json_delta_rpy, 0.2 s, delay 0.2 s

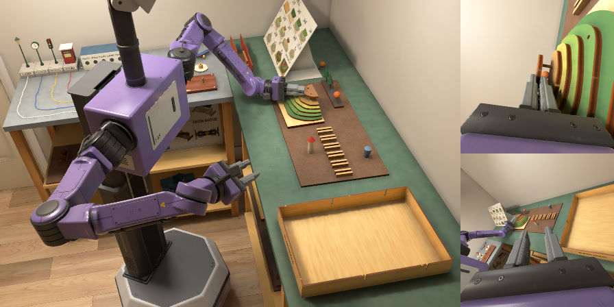R 504 -215 1215, 32 90 -30, 81 -42 -40, 30. L 436 566 936, 99 10 3, 3 1 -100, 7. Base. Camera 832 -1015 2053, -32 67 -67, 92 38 -6

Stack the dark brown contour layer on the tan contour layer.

{"left": {"grip": 0.00}}
